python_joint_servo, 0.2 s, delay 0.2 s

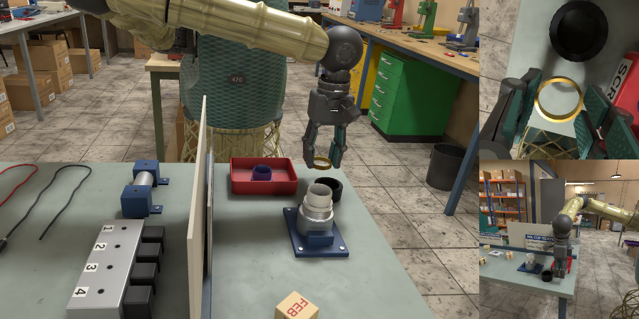R joints 109 12 77 104 106 77 -93, 610 175 918, 0 0 -100, 2 -100 0, 47. Torso joints 546. Base. Camera 1298 -52 1270, -88 6 -46, 5 100 4
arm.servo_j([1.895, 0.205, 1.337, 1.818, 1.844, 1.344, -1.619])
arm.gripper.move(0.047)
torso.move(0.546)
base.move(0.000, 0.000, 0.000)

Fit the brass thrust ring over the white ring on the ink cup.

arm.servo_j([1.943, 0.226, 1.385, 1.717, 1.918, 1.433, -1.732])
arm.gripper.move(0.039)
